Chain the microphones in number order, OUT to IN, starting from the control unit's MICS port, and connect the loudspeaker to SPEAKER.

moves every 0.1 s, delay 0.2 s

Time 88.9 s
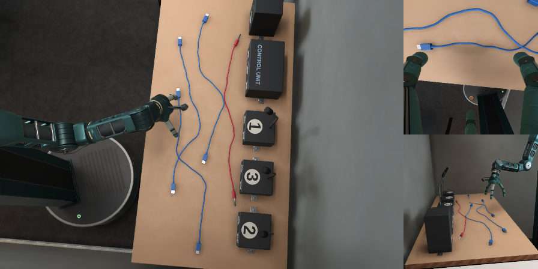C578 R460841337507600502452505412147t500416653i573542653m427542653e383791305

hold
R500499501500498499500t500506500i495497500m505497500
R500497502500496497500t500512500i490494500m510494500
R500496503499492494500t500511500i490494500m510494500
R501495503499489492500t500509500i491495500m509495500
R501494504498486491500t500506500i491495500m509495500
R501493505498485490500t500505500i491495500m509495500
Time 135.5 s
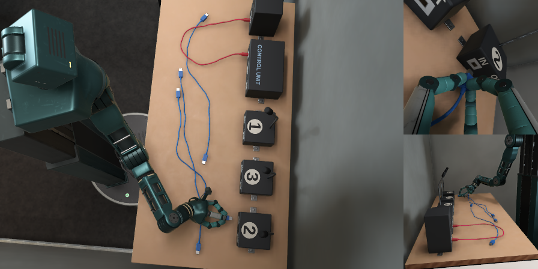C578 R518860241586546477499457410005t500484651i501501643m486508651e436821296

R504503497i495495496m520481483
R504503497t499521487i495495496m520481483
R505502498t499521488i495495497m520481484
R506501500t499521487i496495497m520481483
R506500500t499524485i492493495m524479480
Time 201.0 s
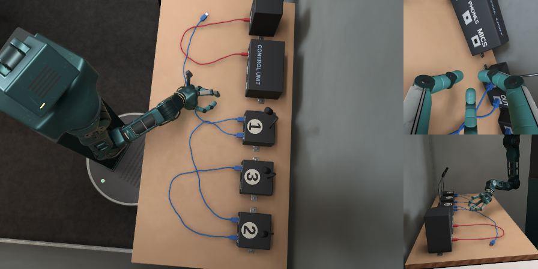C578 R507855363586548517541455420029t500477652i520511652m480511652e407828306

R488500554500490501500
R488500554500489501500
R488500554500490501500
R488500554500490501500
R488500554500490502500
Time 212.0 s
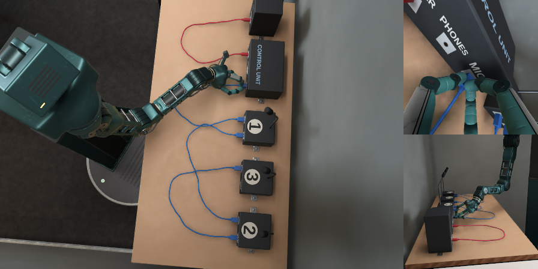C578 R537860376586550488513457411008t500482652i498499642m485509652e437825327

R492499500t500495500i509505503m496503500
R486493501t500487500i519511507m489507500
R481484501t500486500i523513508m487507501
R477475502500500505500t500491500i519511507m491505501
R474471502501500510500i513507504
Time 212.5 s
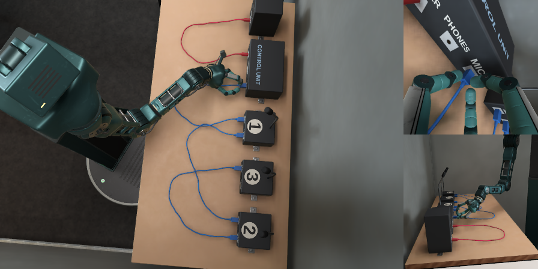C578 R533858376586550489513457411027t500472652i511506647m478513652e435826326

R473469502502500514500i507504502
R471472502502500515500
R472474502501500515500
R474478502501500514500
R479481502501500511500
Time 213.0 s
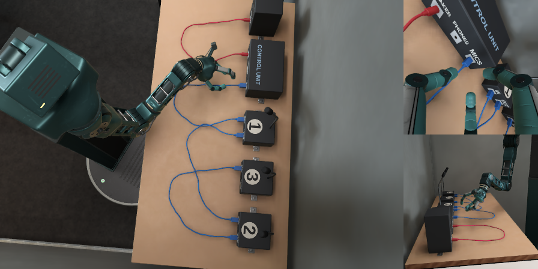C578 R518844377574566491522463410048t500467652i528516652m472516652e434826326

R485486502501501508500
R492493501
R497497500500500502500
hold
hold
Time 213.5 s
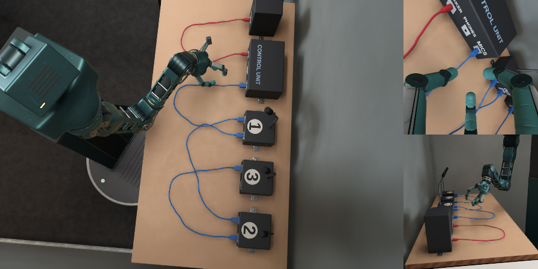C578 R510838378564576491526468409049t500467652i528516652m472516652e437824330

hold
hold
hold
hold
hold
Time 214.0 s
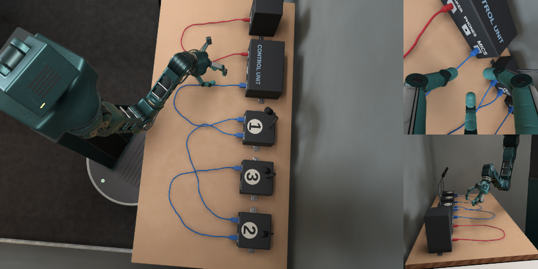C578 R510838378564577492527468409049t500467652i528516652m472516652e437824330

hold
hold
hold
hold
hold
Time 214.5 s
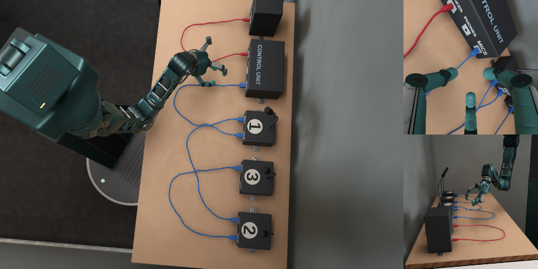C578 R510838378564577491527468409049t500467652i528516652m472516652e437824330

done
